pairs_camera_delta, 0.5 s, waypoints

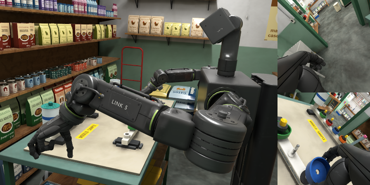R 19 79 1399, -5 96 28, -100 -4 -6, 52, tips 13 8 104, 20 73 106, 5 71 105, -8 36 47, -18 35 43. L -219 157 621, -5 96 28, 100 4 6, 69, tips 13 2 105, 20 -80 105, 5 -80 105, -8 -33 55, -18 -33 50. Base. Camera 598, 5 -96 -28

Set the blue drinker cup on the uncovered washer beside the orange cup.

R: position x=-1 y=+11 z=+4 grip=-15 thumb thumb_x=+1 thumb_y=+12 thumb_z=-1 index index_x=-1 index_y=-6 index_z=+0 middle middle_x=+0 middle_y=-7 middle_z=-1 ring ring_x=+0 ring_y=+0 ring_z=+1 little little_x=+0 little_y=+0 little_z=+0 | L: position x=+0 y=+0 z=+0 rotation rx=+0.1 ry=+0.0 rz=+0.0 grip=-1 thumb thumb_x=+0 thumb_y=-1 thumb_z=+0 index index_x=+0 index_y=+0 index_z=+0 middle middle_x=+0 middle_y=+0 middle_z=+0 ring ring_x=+0 ring_y=-1 ring_z=-1 little little_x=+0 little_y=+0 little_z=+0 | base forward=+0 left=+0 turn_left=+0.0
